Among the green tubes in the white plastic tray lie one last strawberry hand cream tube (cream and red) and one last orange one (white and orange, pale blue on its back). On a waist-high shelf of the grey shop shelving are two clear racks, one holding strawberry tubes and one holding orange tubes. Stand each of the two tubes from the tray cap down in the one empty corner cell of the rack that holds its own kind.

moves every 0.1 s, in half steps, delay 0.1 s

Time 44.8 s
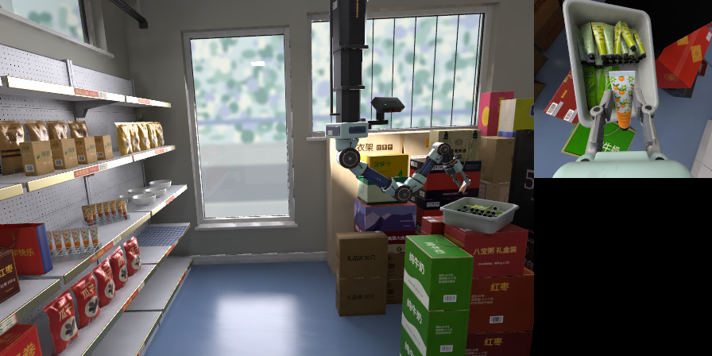C511 R758597649557582497547464419032e671606652

B437514471
B437514472
B438513472
B443512475
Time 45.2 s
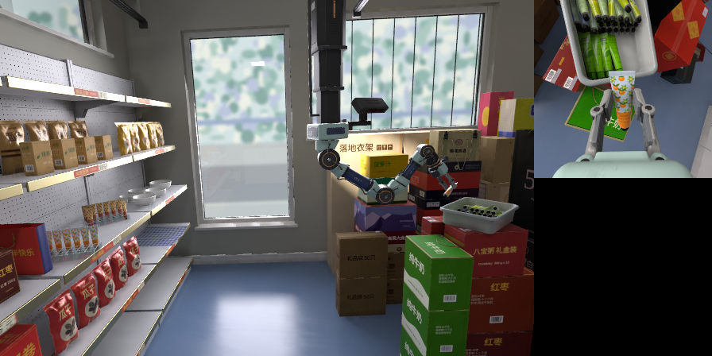C511 R733597636557582493541464416032e649606646

B450510478
B458509481
B469506486
B481504492
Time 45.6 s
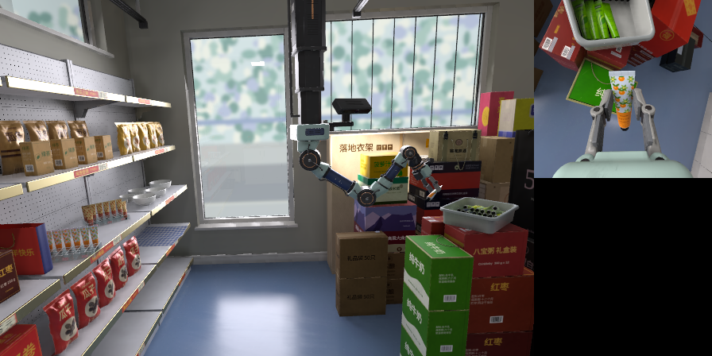C511 R707597625556582489535465413032e626607641

R504498500 B492501496
B492499492
B483497482
B470496470
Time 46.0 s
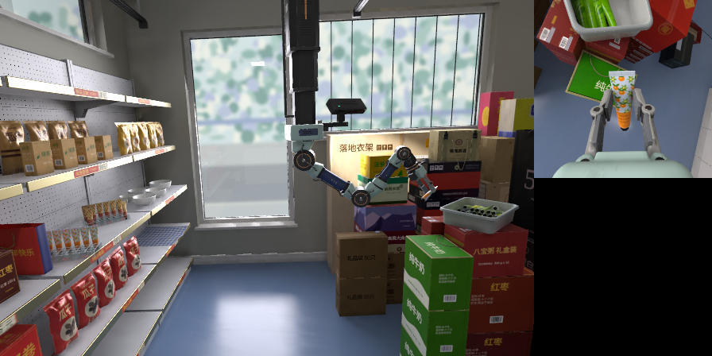C511 R701596621556582487532464412032e617606638

B458495459
B448494449
B441494442
B436494437
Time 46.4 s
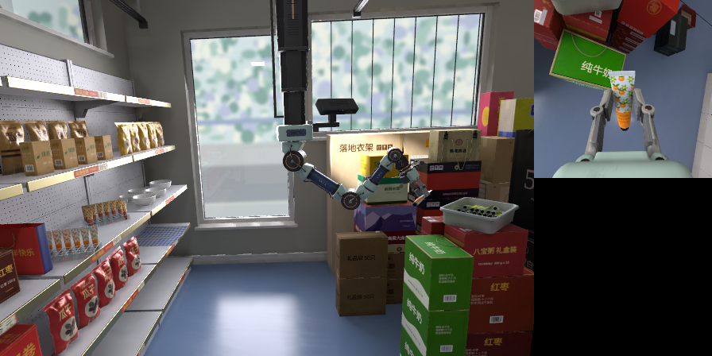C511 R681597601554582482523465409032e601606628

B435494436
B435494435
B440494440
B445494445
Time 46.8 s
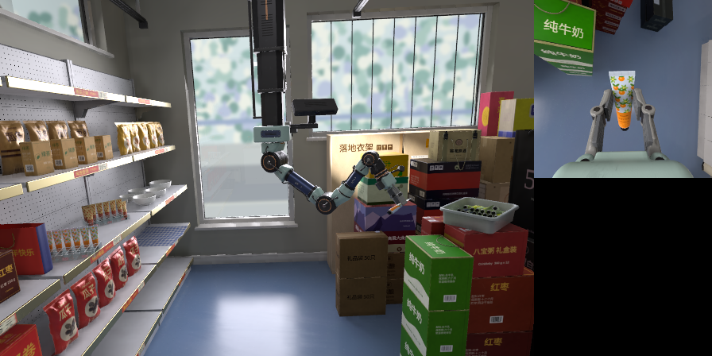C511 R640597572550582472506465407032e568606614

B454495454
B463496463
B474497474
B488498487
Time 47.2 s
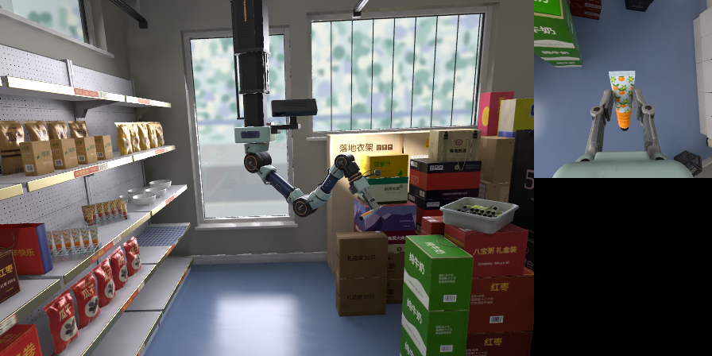C511 R607597556545582465492465407032e541606607

B495498493
B493494487
B484488473
B475481458
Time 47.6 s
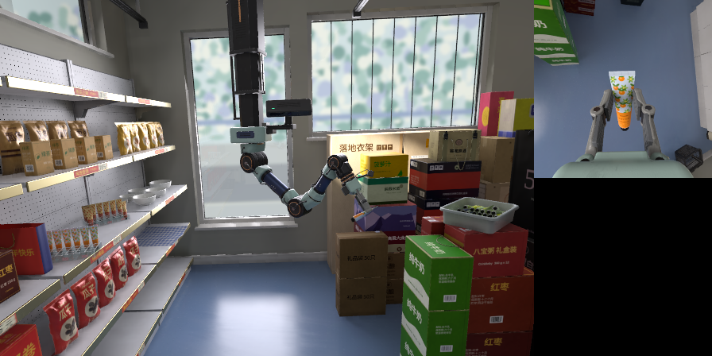C511 R599597551544582463488464407032e535606605

B467476446
B461473437
B457471430
B455470427
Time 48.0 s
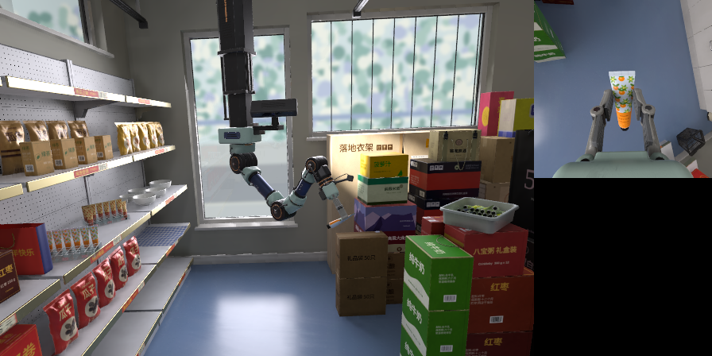C511 R566597530538582457474465410032e511606594

B455470427
B456470428
B458472432
B462474438
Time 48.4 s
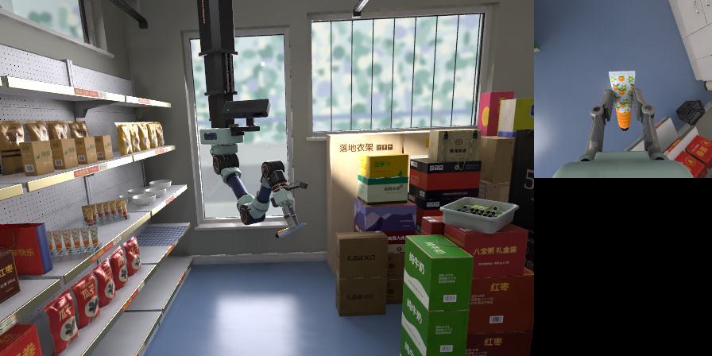C511 R515597510528582450455465418032e475606584

B469479449
B477483460
B485489473
B493495488
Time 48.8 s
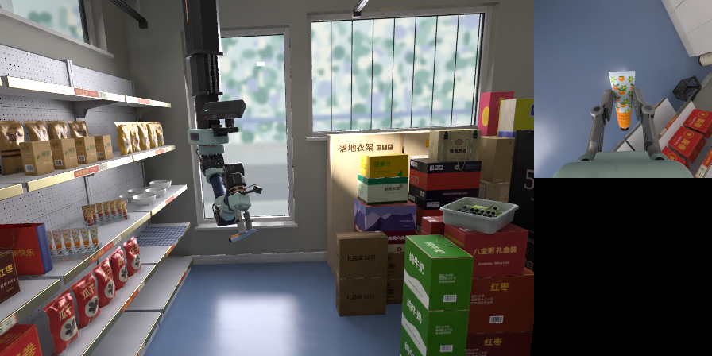C511 R472597503518582446442465427032e444606582

hold
hold
hold
hold
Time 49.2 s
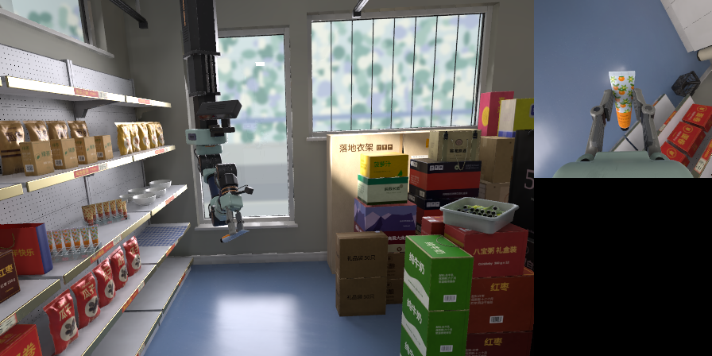C511 R470597503518582446441464427032e444606582

R477506500497494511500
R450514503494488525500
R422524504494480539500
R409528505494476546500
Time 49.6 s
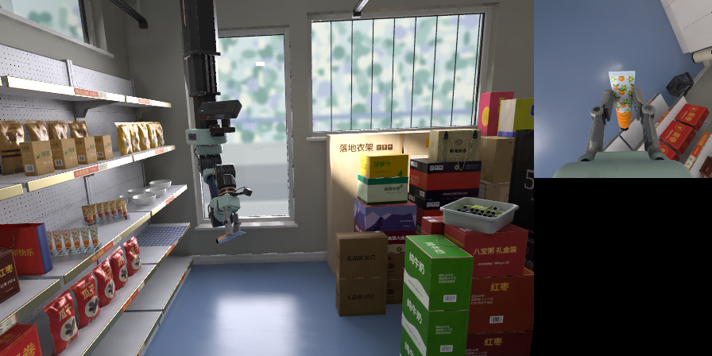C511 R463599503511582444451456425032e441609584

R398530507497472552500
R396530511500470552500
R397528512504470552500
R394530515510468553500
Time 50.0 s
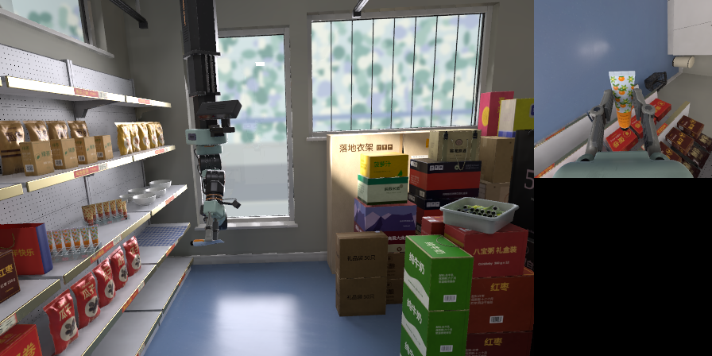C511 R444604504496582443482443420032e436614587

R396528518513468551500
R395528521517470550500
R396528522521472548500
R397526524524474546500
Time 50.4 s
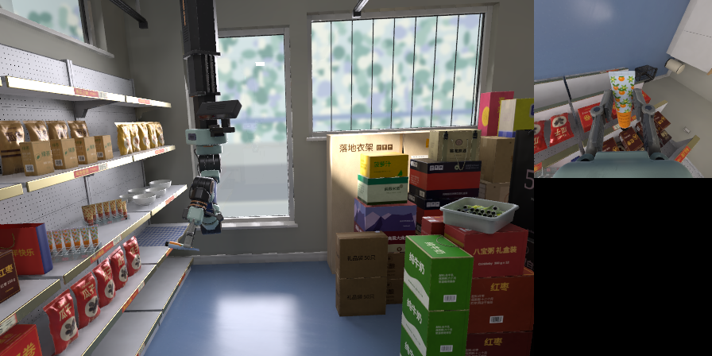C511 R421611508478582447522451416032e428619590

R398524529528476544500
R399522530532478544500
R396520534536480543500
R395518540538482542500
